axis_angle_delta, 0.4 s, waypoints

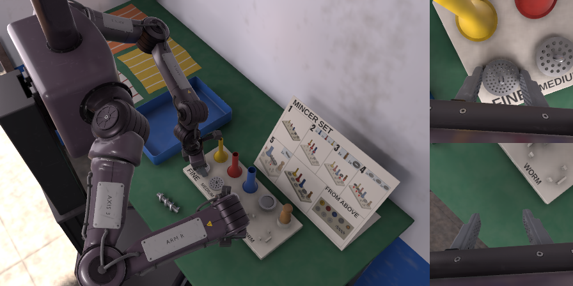R 221 -418 162, 10 18 -98, 86 -51 0, 60. L 333 -109 34, 20 -7 -98, -35 -94 0, 52. Base. Camera -53 -831 1267, 31 51 -80, 85 -53 -1

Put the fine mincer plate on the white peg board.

right position: 0.0 0.0 0.0
left position: 0.0 0.0 -0.1; rotation: -0.52 0.85 -0.13 0.4; gripper: 6.5
base: 0.0 -0.1 0.0
